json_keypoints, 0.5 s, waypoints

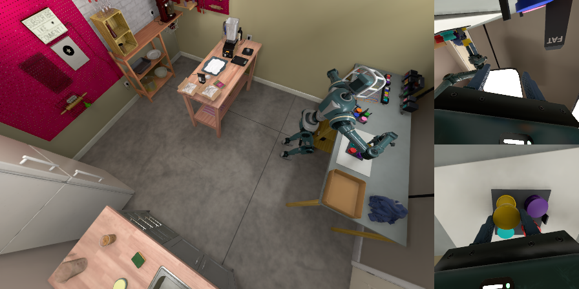R 448 -243 103, 0 0 -100, -10 -99 0, 54. L 349 169 130, 72 -69 9, 59 67 46, 68. Base. Camera -783 -1209 1476, -15 39 -91, 96 28 -4
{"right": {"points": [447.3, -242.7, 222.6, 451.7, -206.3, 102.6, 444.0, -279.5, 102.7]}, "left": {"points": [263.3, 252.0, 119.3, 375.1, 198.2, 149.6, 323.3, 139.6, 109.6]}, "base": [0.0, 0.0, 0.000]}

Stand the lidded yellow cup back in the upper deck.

{"right": {"points": [447.3, -242.7, 222.8, 450.9, -210.8, 102.8, 444.3, -274.4, 102.8]}, "left": {"points": [249.3, 313.7, 116.9, 376.9, 305.3, 116.8, 341.3, 225.0, 118.3]}, "base": [0.1, 0.2, 0.001]}
